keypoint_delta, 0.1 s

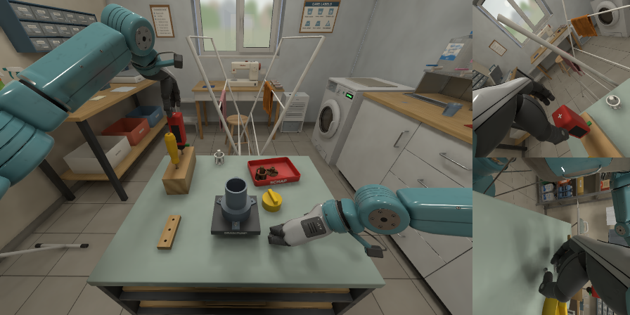R 117 412 255, -24 79 56, -92 0 -39, 10, tips 17 29 106, 18 65 108, 6 44 74. L -201 177 525, -1 100 5, 6 5 -100, 64, tips 15 -7 125, 24 -87 126, 6 -86 126. Base. Head 0 35. Camera 1283, 0 57 82, 100 0 0

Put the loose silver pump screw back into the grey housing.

R497508506496500498504500502t500499500i500499500m500500500 L500500500500500495500500504t500500500i500500500m500500500 B500500500
